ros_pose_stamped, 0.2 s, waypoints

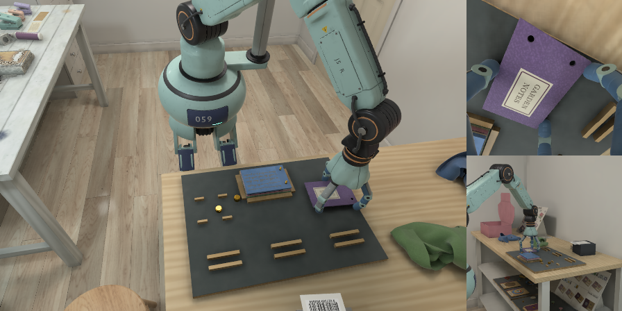R 485 269 29, -1 -1 -100, 100 -7 0, 102, tips 0 -64 147, 49 29 147, -48 29 147. Base. Camera 848 -93 615, -68 16 -72, 19 98 4
pose: {position: {x: 0.4850, y: 0.2690, z: 0.0294}, orientation: {x: 0.731, y: 0.682, z: -0.004, w: 0.000}}
gripper: {position: 0.1020}
thumb: {thumb_x: 0.0000, thumb_y: -0.0637, thumb_z: 0.1468}
index: {index_x: 0.0488, index_y: 0.0292, index_z: 0.1470}
middle: {middle_x: -0.0485, middle_y: 0.0291, middle_z: 0.1471}
base: {forward: 0.0000, left: 0.0000, turn_left: 0.000}

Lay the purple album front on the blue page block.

pose: {position: {x: 0.4853, y: 0.2694, z: 0.0389}, orientation: {x: 0.731, y: 0.682, z: -0.004, w: 0.000}}
gripper: {position: 0.0864}
thumb: {thumb_x: 0.0000, thumb_y: -0.0589, thumb_z: 0.1470}
index: {index_x: 0.0451, index_y: 0.0259, index_z: 0.1471}
middle: {middle_x: -0.0446, middle_y: 0.0251, middle_z: 0.1470}
base: {forward: 0.0001, left: 0.0001, turn_left: 0.000}
